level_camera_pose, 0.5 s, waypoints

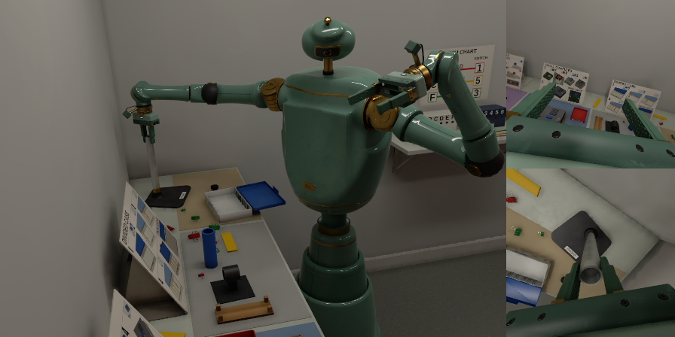R -474 584 1885, 1 100 0, -83 1 56, 32. L 248 255 1031, -90 29 -33, -33 5 94, 110. Base. Camera 1658, -2 36 93, 100 5 0
R382646721501600500417501556032 L562564508410529467467505594110 B500500500

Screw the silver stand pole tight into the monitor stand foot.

R381646721502600500416501554047
